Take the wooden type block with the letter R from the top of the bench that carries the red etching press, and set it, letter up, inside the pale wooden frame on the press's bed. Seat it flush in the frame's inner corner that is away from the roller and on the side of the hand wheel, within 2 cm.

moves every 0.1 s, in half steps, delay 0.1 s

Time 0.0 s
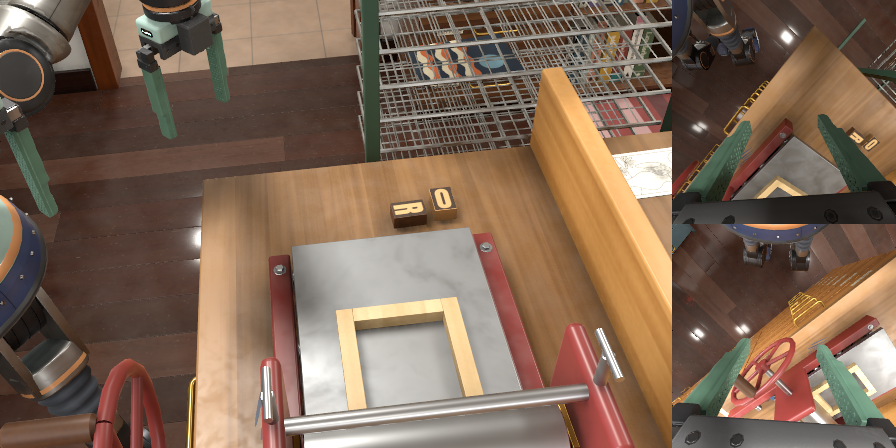C545 R420615366501600501563499578080e358569332 L450638439500600499563501578080e422594504

hold
L502500501
L510500501496496499500
L525502501492490500500
L539504503487486501500
L557508506485480502500e514534508
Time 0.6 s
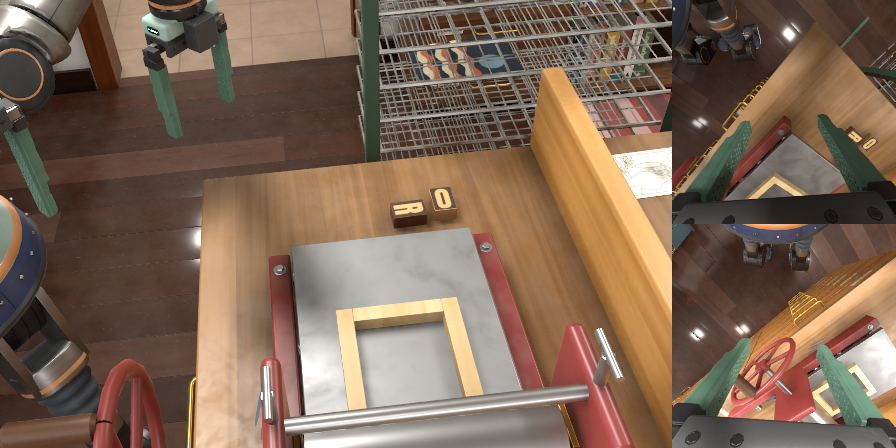C545 R420615366501600501563499578080e358569332 L452638439500600496560503580080e422595505

L570514510483474501500e523548509
L582522513481470501500e525556507
L589534517482468503500e526556503
L594548519486466506500e532560497
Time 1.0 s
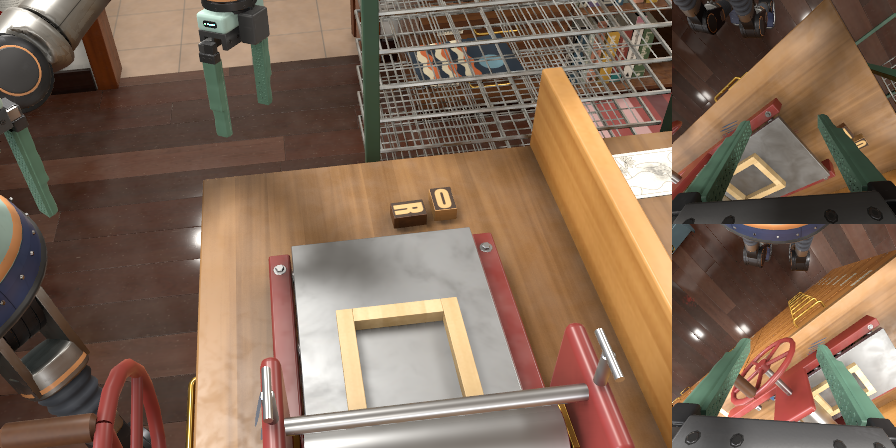C545 R420615366501600501563499578080e358569332 L467641442501599483544515589080e427605507

L598562520490464507500e536564492
L595574517494466507500e540564484
L587584515500468508500e543556475
L582588511506470508500e545548467
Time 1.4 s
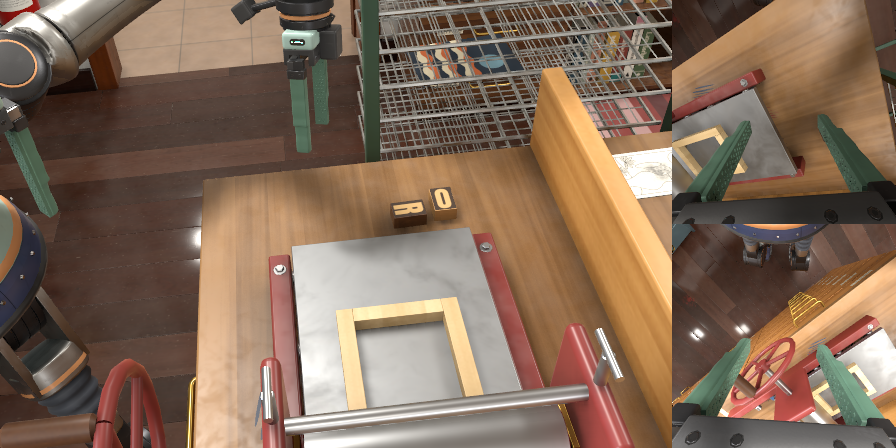C545 R420615366501600501563499578080e358569332 L488655447500597475518525595080e435619504

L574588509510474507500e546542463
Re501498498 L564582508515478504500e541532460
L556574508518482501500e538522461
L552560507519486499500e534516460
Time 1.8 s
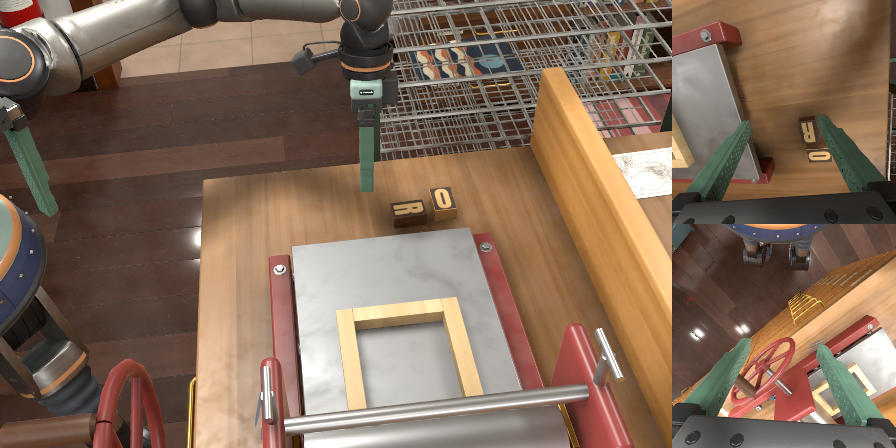C545 R420615366501600501563499578080e358569332 L504674449498598481498519598080e444628496

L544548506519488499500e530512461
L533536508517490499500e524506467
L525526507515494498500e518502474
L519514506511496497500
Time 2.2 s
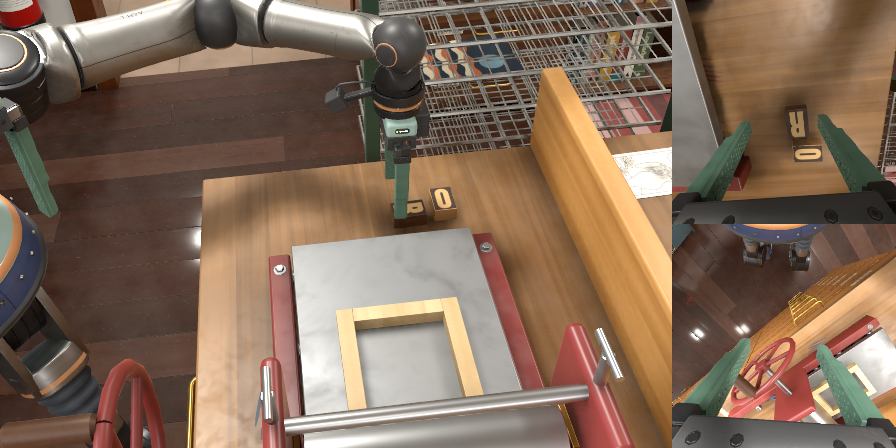C545 R420615366501600501563499578080e358569332 L513686451499600495488505599080e451631487

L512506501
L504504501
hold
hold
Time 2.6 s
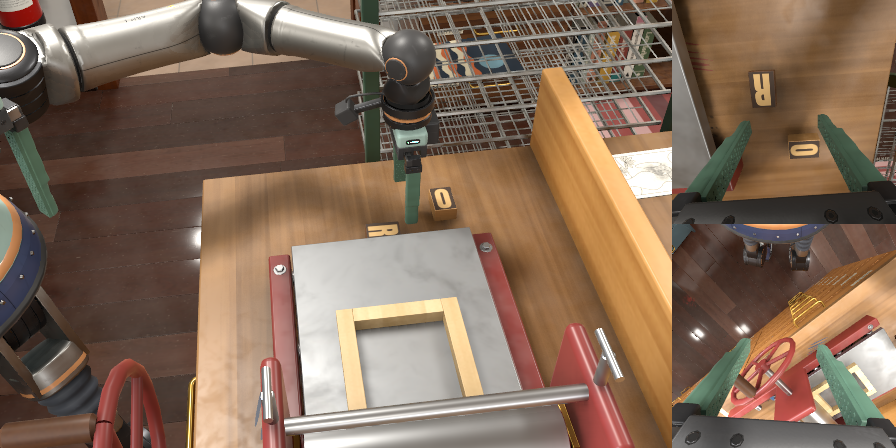C545 R420615366501600501563499578080e358569332 L515688452500600500487500599080e453631484

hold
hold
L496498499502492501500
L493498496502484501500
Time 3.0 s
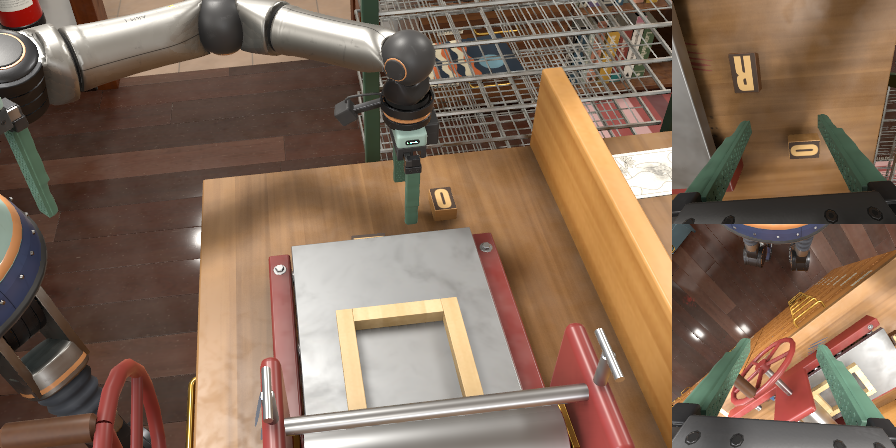C545 R420615366500600501563499578080e358569332 L515688452500600500487500599080e453631485

L489498495500476500500
L487500494500468500500
L486500492500464500500
L486498492500462500500
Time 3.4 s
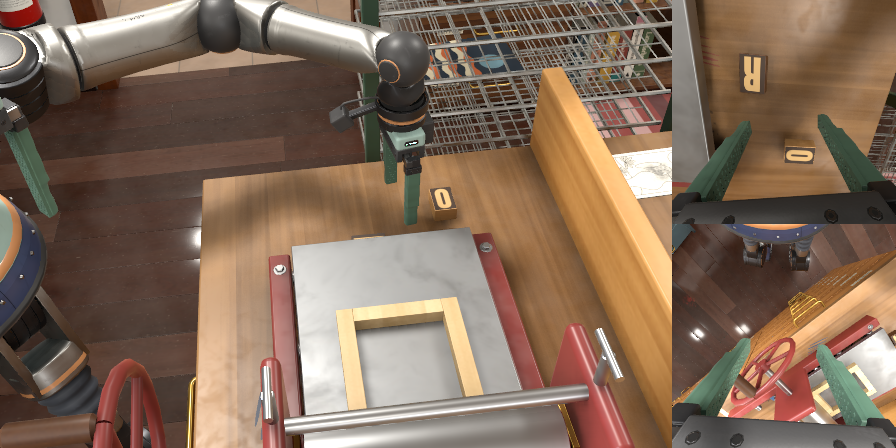C545 R420615366500600501563499578080e358569332 L513688451500600500470500595080e452631486

L486498492500462500500
L486500490500460500500
L486500490500460500500
L486500490500462500500
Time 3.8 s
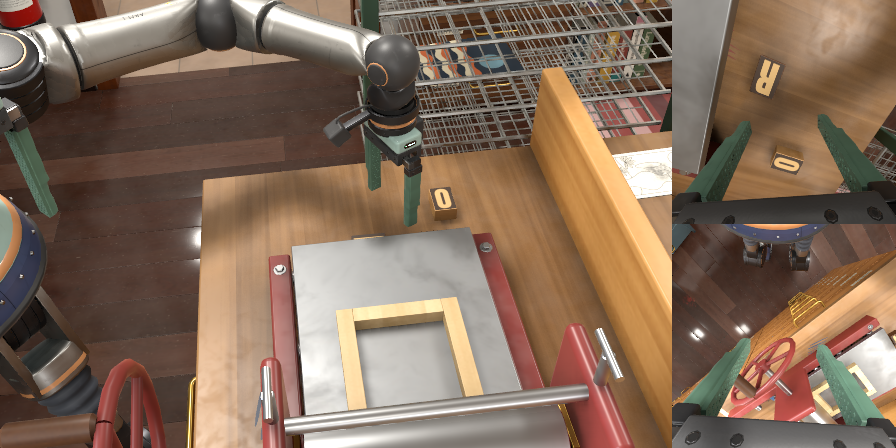C545 R420615366500600501563499578080e358569332 L510688449500600500443500582080e451631487

L487500488500462500500
L489500488500462500500
L489500488500462500500
L489500488500462500500
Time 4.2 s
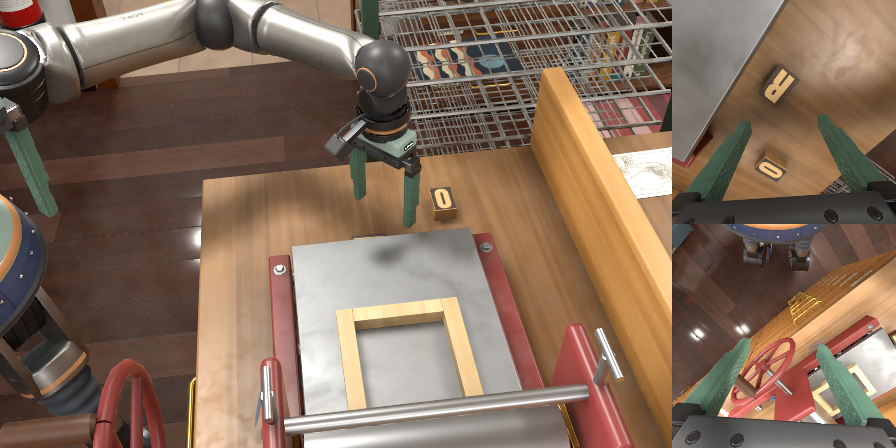C545 R420615366500600501563499578080e358569332 L507687446500600501422500563080e451631488

L489500488500462500500
L489500488500460500500
L489500487498462499500
L489500487498462499500
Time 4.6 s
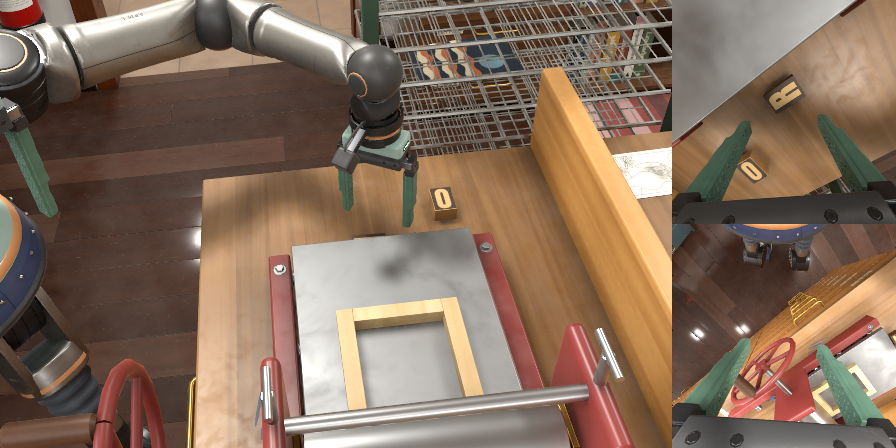C545 R420615366500600501563499578080e358569332 L505687443500600501407500537080e450631488

L489500487500462500500
L492502485500462500500e502494499
L494502486500466500500
L495500490500472500500
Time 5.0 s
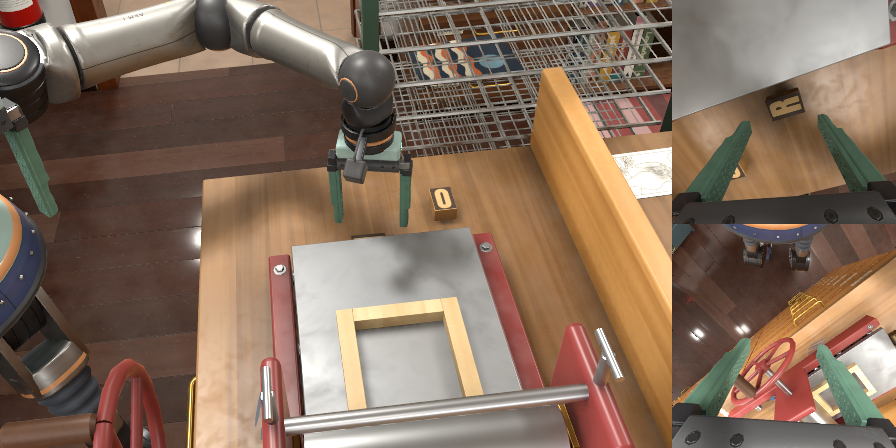C545 R420615366500600501563499578080e358569332 L503688440500600500400500509080e451631488

L494502492499480502500
L495502494499488502500
L499500498500494500500
hold
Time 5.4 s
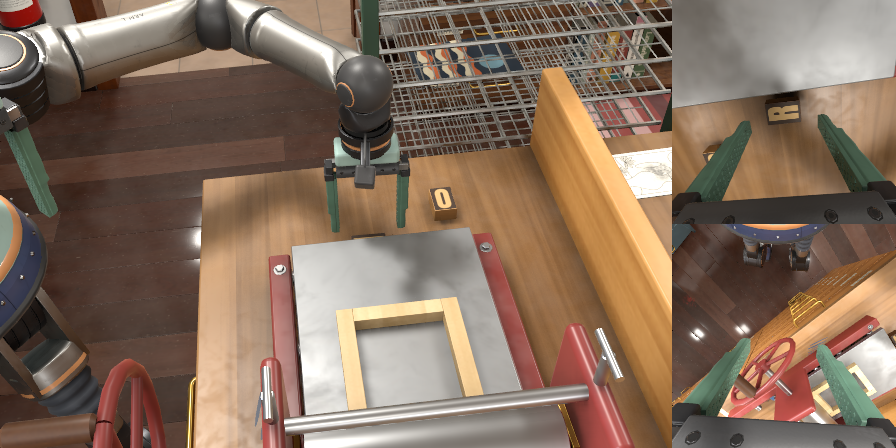C545 R420615366500600501563499578080e358569332 L502688438499600500400499493080e451631487

hold
hold
L500508500
L500516500
L501526498
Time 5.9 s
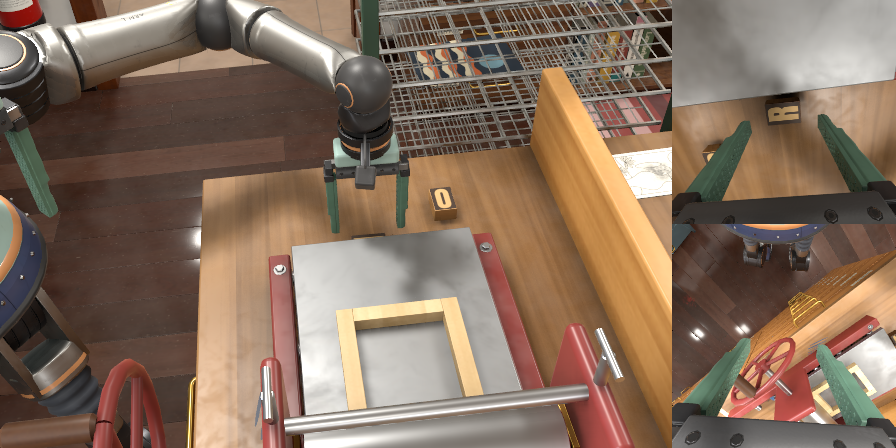C545 R420615366501600501563499578080e358569332 L502688438500600500400500492080e451631487

L502532499498498499495
L501530498
L500528500500500500490
L501524498
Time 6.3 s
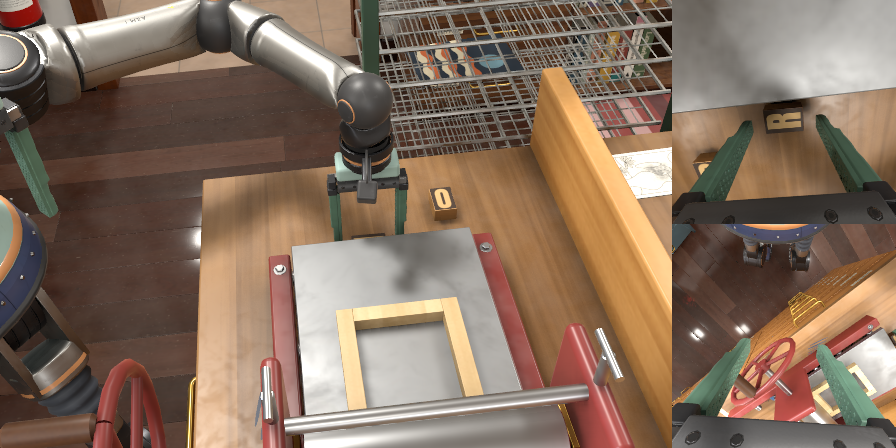C545 R420615366500600501563499578080e358569332 L502695438500600500400500491075e451632487

L501518498500500500495
L501512498
L500508500
hold
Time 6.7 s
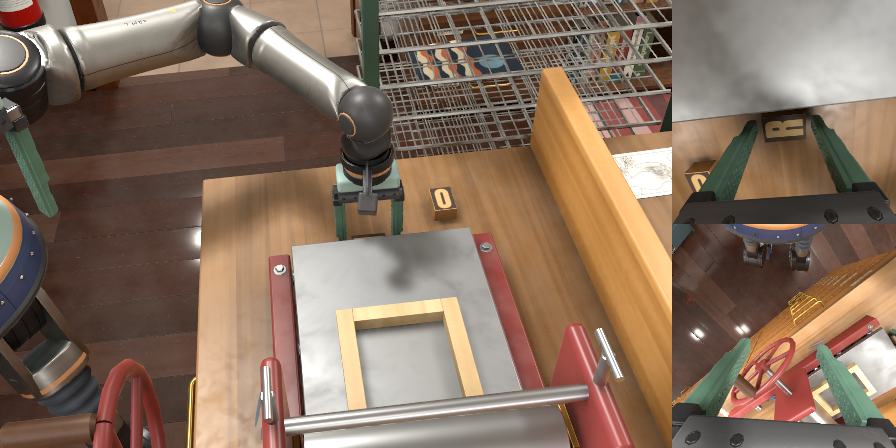C545 R420615366501600501563499578080e358569332 L502699438500600500400500491064e451633487

hold
L500500500500500500478
hold
hold
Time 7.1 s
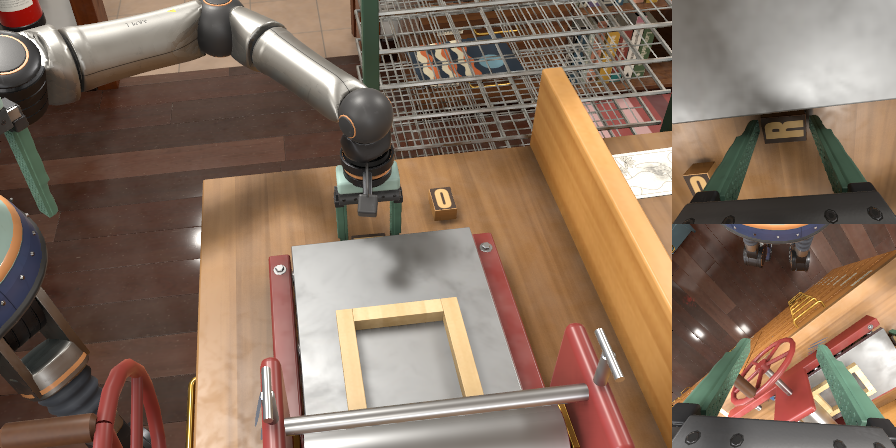C545 R420615366501600501563499578080e358569332 L502699438500600500400500491055e451633487

hold
hold
hold
L500488500500500500490
L500474500
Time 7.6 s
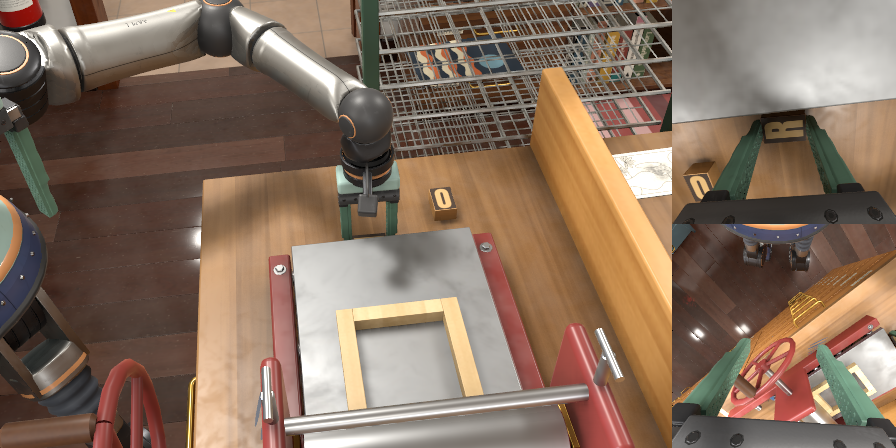C545 R420615366500600501563499578080e358569332 L502699438500600500400500491049e451633487

L499458502500502500500
L499444502500506500500
L500438500500516500500
L500442500500528500500
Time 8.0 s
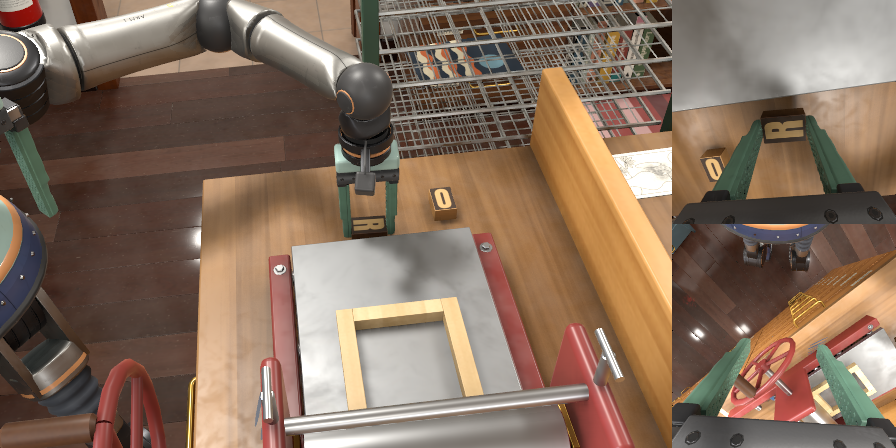C545 R420615366500600501563499578080e358569332 L502689438500600500400500495049e451632487

L499440498500536500500
L499436496502538501500
L501436490502536499500
L501442484501536498500
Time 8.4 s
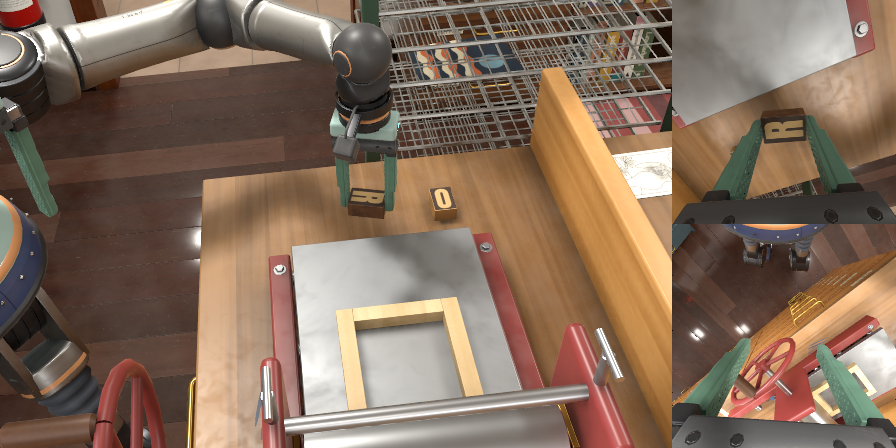C545 R420615366500600501563499578080e358569332 L502675437500600500402500522049e452630486

L500450471500536500500
L500458456502538501500
L499470446502538501500
L500480442500536500500e521490456
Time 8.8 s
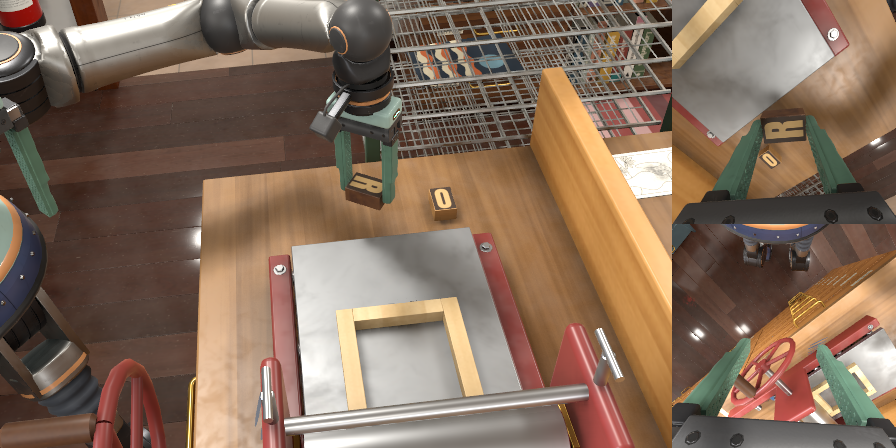C545 R420615366500600501563499578080e358569332 L502665429500600500412500548049e456628480

L501488438500536500500e519492456
L500494435500538500500e517494455
L500500435500538500500e517490455
Re501498498 L501500438501536498500e513486456
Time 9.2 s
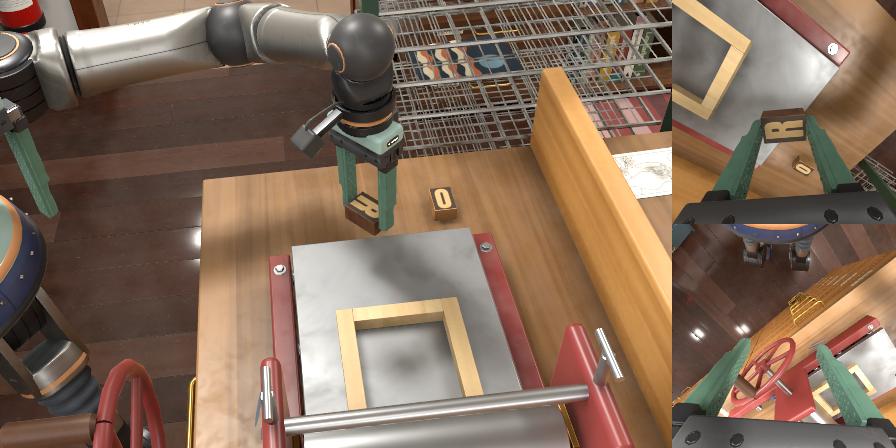C545 R420615366500600501563499578080e358569332 L502663416500600500429500571049e460626469

L499504437501536498500e511490453
L499506437500536500500
L500506435500538500500
L501508438500538500500
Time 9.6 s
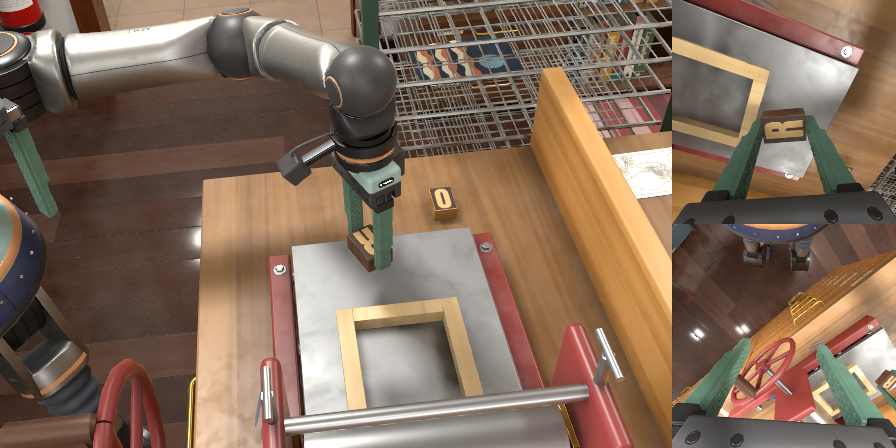C545 R420615366500600501563499578080e358569332 L502664402500600500452500588049e463624458

L500512442500536500500
L500514444500534500500
L500514450498528499500
L500514456498524499500
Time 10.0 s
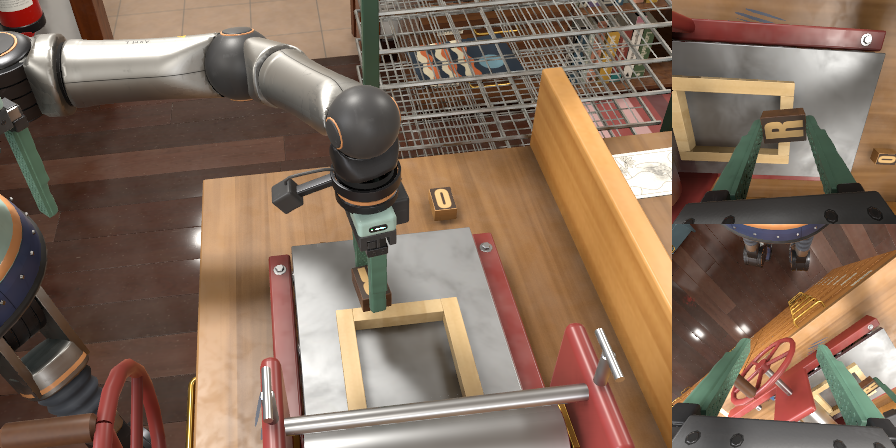C545 R420615366501600501563499578080e358569332 L502667389500600500477500597049e464624447

L500514465500518500500
L501514469500512500500
L501516475
L501514484
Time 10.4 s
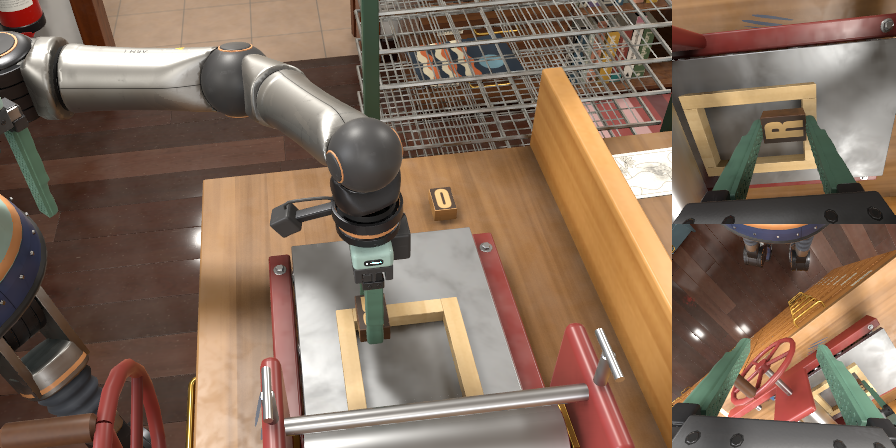C545 R420615366501600501563499578080e358569332 L502670381500600500489500599049e464625439

L501508490
hold
hold
hold
L501508498
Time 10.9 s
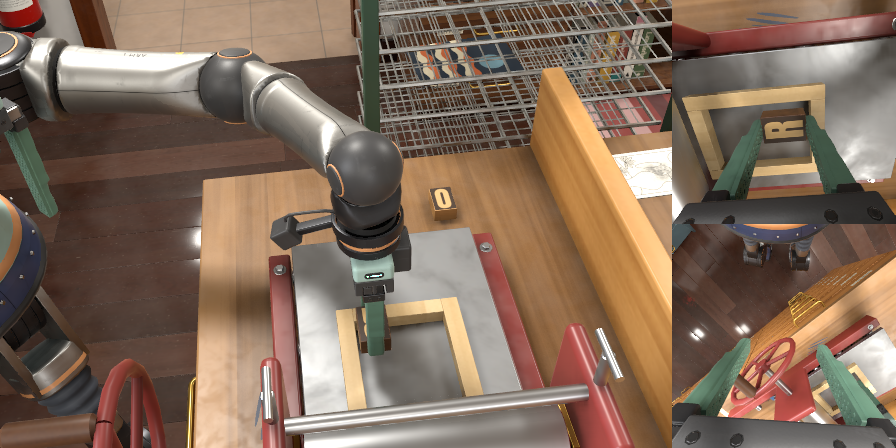C545 R420615366500600501563499578080e358569332 L502672379500600499489501599049e463626437

L501516496
L501522496
L501526498
L501526498
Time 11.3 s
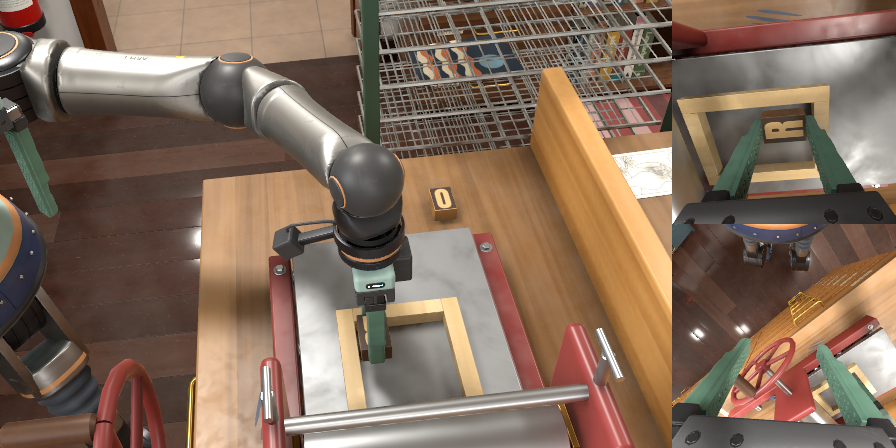C545 R420615366500600501563499578080e358569332 L502675379500600500489500599049e463627437

L500522500
L496516499
L494514500
L496514501
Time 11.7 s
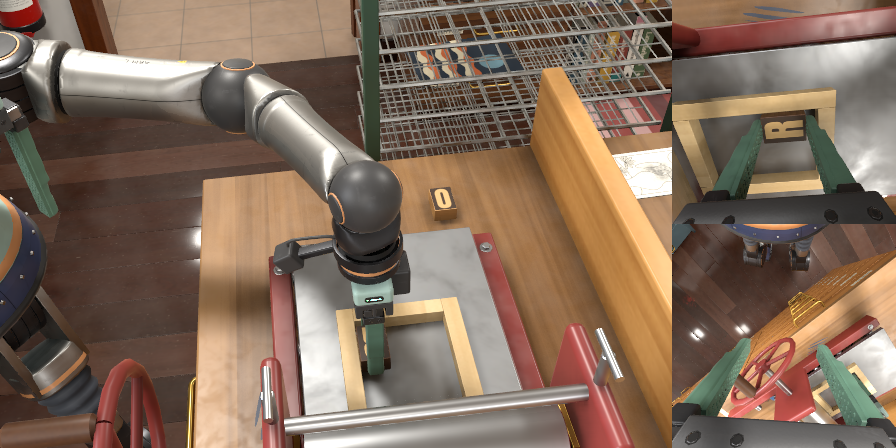C545 R420615366500600501563499578080e358569332 L502680379500600500489500599049e463629437

L496512499500500500510
L496506499502502501505
L498498499
L502488501502500501500
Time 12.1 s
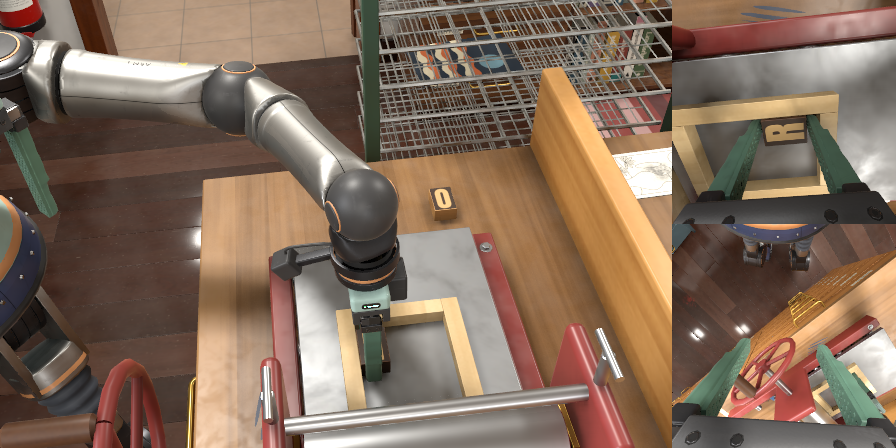C545 R420615366501600501563499578080e358569332 L501682379500600500489500599054e463631438

L502482501504500501500
L501484502506500502500
L501492504506498500500
L499496510506500500500
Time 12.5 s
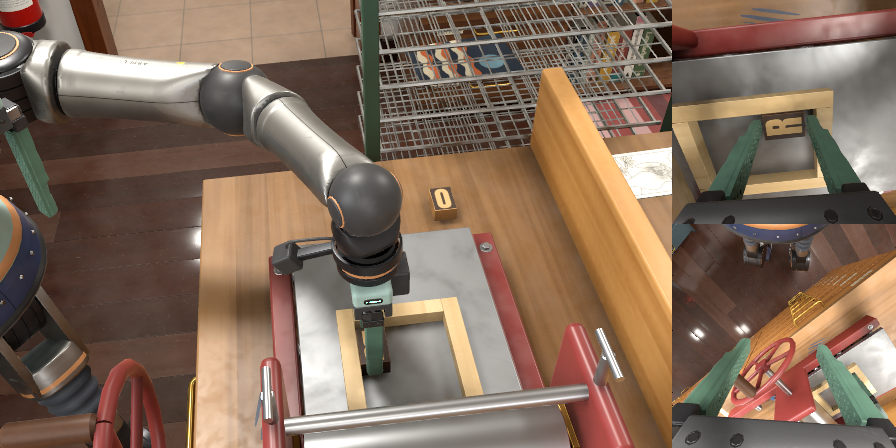C545 R420615366501600501563499578080e358569332 L502679379499600503489497599054e463629436

L498498514
L497500516502500501500
L496500515
L497500512e502494515
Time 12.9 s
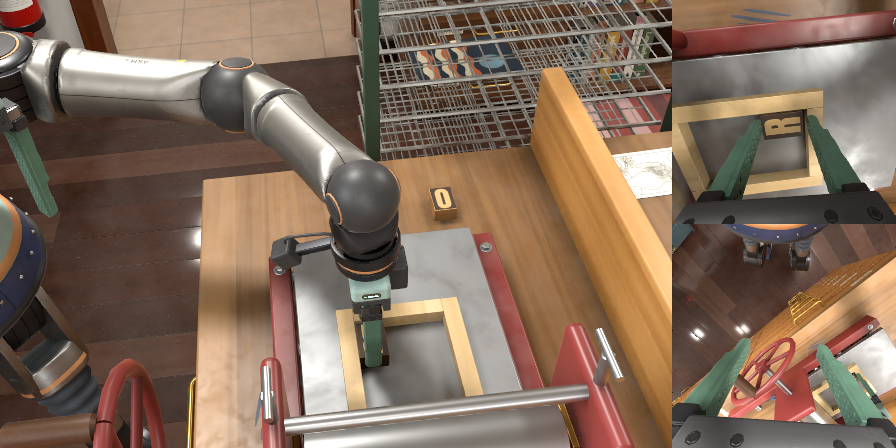C545 R420615366500600501563499578080e358569332 L501679382500600506489494599054e463629437

L498500508
L501500504
hold
hold
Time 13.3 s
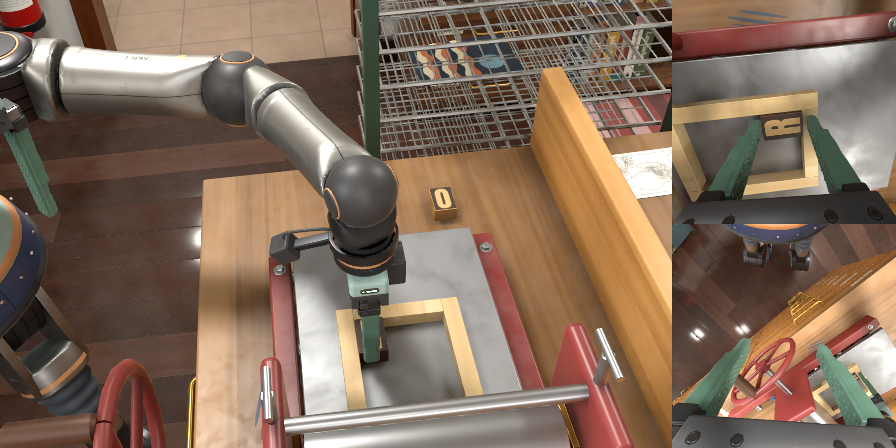C545 R420615366500600501563499578080e358569332 L501678383500600506489494599054e464628439

hold
L500500500500500500504
L501498496500500500518
L501486496
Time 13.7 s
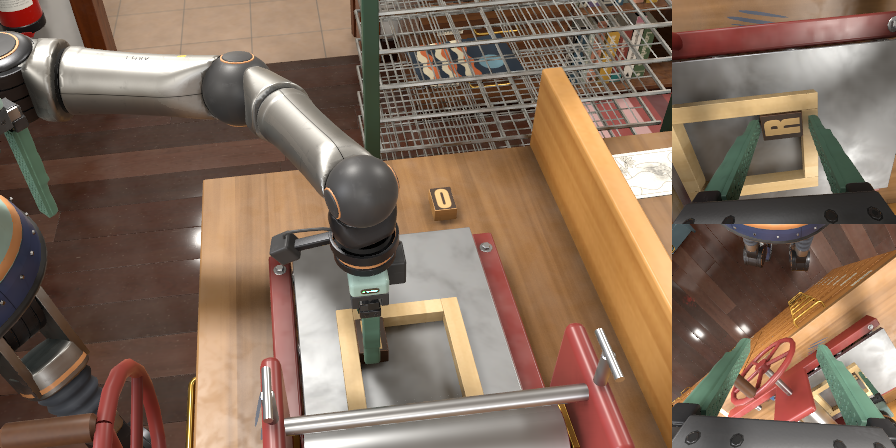C545 R420615366500600501563499578080e358569332 L501678383499600506489494599062e464628439

L498468499500500500513
L494448505
L491432510
L485422516e501450513
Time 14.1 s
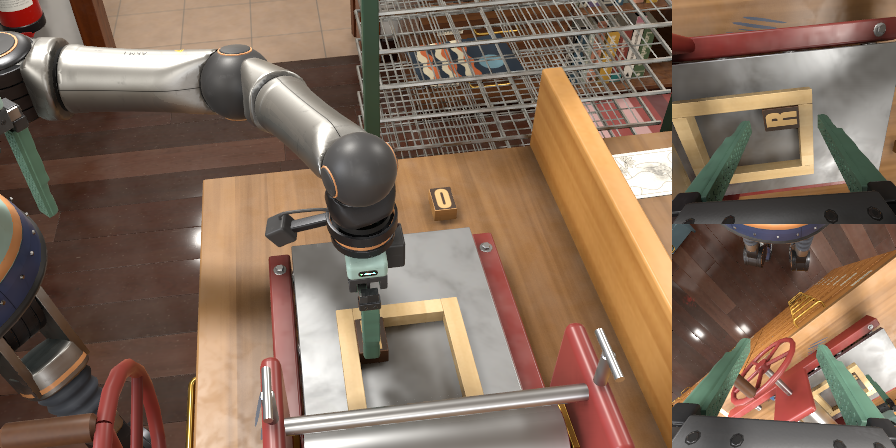C545 R420615366500600501563499578080e358569332 L500670383499600505489495599080e463625438

L479418521502500501500e496434522
L479428523e494440521
L481442522e492450521
L485454516e493460517
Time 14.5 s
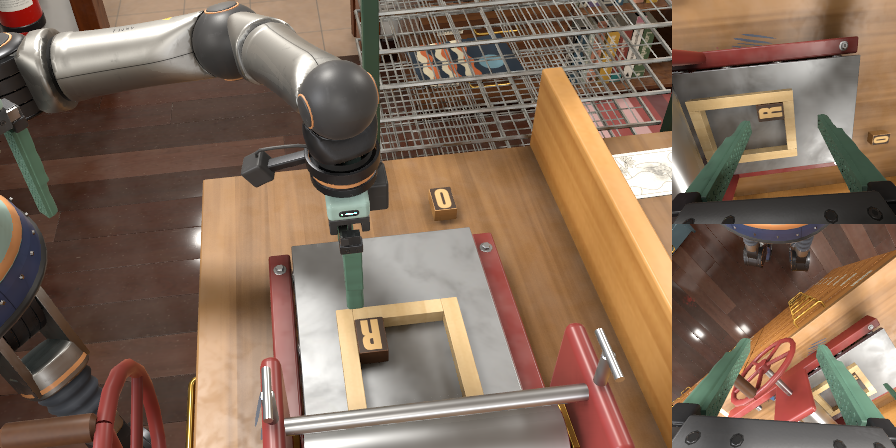C545 R420615366500600501563499578080e358569332 L496653387499600506489494599080e463614442

L486466513e494470513
L491482508e495480509
hold
hold
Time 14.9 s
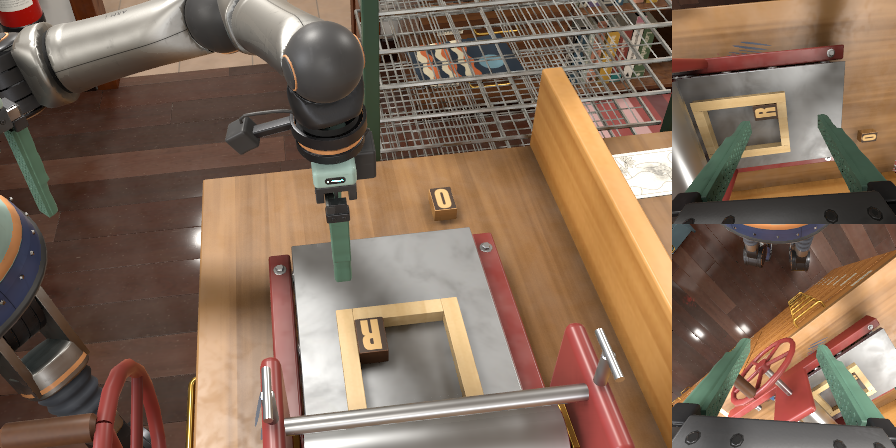C545 R420615366501600501563499578080e358569332 L494647390499600506489494599080e461607446

hold
hold
hold
hold
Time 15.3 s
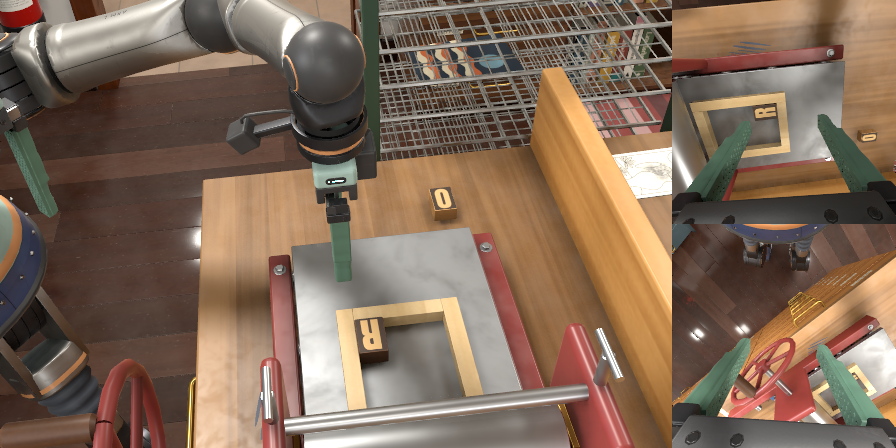C545 R420615366500600501563499578080e358569332 L494647390499600506489494599080e461607446

hold
hold
hold
hold
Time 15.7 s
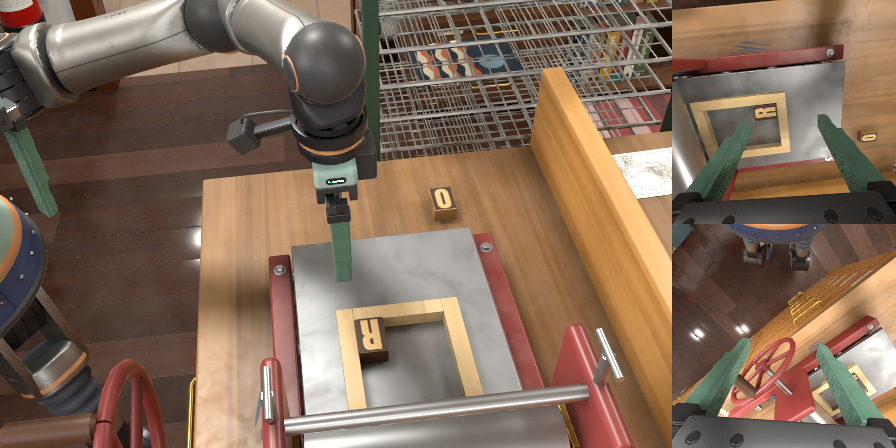C545 R420615366501600501563499578080e358569332 L494647390499600506489494599080e461607446

done
